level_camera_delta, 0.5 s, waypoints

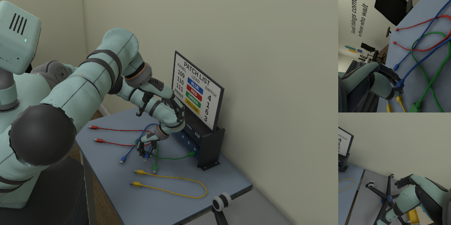R 14 515 663, 0 100 0, 100 0 -4, 81, tips 13 -10 103, 18 89 104, 3 90 105. L -18 990 999, -4 96 -27, 99 -1 -17, 10, tips 12 -27 104, 21 -49 106, 6 -50 106. Base. Camera 1824, 5 61 79, 100 -8 0

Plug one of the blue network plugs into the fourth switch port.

R500500500 L509470507498433501490t502481493i498510496m499509495 B500500500
